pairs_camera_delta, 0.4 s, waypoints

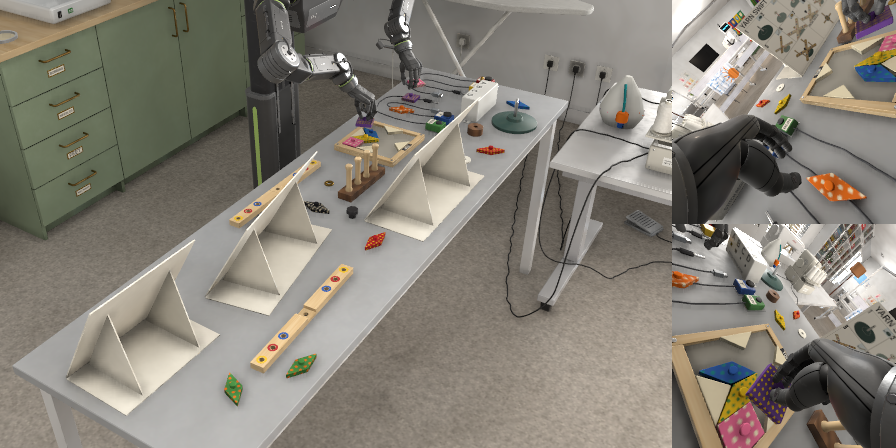R 95 -357 2531, 1 83 56, 99 7 -11, 7, tips 13 29 105, 20 48 105, 5 50 105, -8 35 51, -18 34 46. L 257 -500 2739, 0 83 56, -53 -47 70, 27, tips 12 -19 104, 20 -59 105, 6 -59 105, -8 -34 56, -18 -33 50. Base. Camera 1249, -1 -83 -56

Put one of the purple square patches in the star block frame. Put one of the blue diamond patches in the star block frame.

R: position x=+0 y=+0 z=+0 rotation rx=+0.1 ry=+0.0 rz=+0.0 grip=-7 thumb thumb_x=+0 thumb_y=+7 thumb_z=-2 index index_x=+0 index_y=-2 index_z=+0 middle middle_x=+0 middle_y=-4 middle_z=-2 ring ring_x=+0 ring_y=+0 ring_z=+0 little little_x=+1 little_y=+0 little_z=+1 | L: position x=+0 y=+0 z=+0 rotation rx=+0.1 ry=+0.0 rz=+0.0 grip=+1 thumb thumb_x=+0 thumb_y=+0 thumb_z=+0 index index_x=+0 index_y=+0 index_z=+0 middle middle_x=+0 middle_y=+0 middle_z=+0 ring ring_x=+0 ring_y=+0 ring_z=+0 little little_x=+0 little_y=+0 little_z=+0 | base forward=+0 left=+76 turn_left=+0.0
